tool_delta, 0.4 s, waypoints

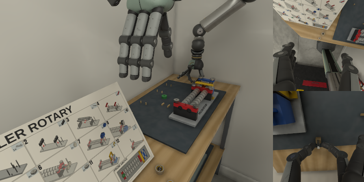R 356 419 1000, 0 100 1, -78 -1 62, 16, tips 0 -18 145, 23 102 129, 0 16 146, -23 102 130. L 30 84 325, 0 100 1, 53 -1 85, 126, tips 0 76 145, 23 -74 147, 0 -74 147, -23 -74 147. Base. Camera 473, -3 43 90, 100 6 0

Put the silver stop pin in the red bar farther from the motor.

R500499501500500500487t500508500i500500499m500493500r500500499 L500500500t500500500i500500501m500500500r500500500 B500500500
